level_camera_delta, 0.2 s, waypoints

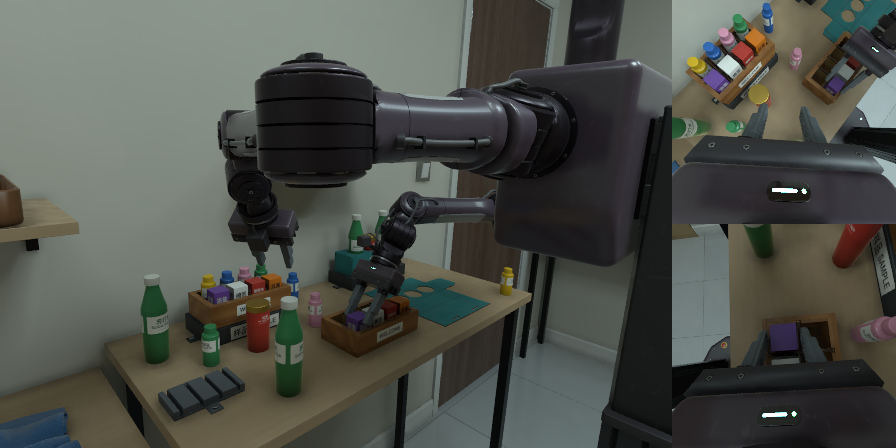R 61 383 849, -43 81 -40, -67 0 74, 46. L -112 234 765, 12 82 56, 98 0 -20, 46. Base. Camera 458, 1 20 98, 100 -3 0

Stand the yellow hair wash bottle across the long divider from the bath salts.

R500498500500500500505 L500500500500500500500 B500500500
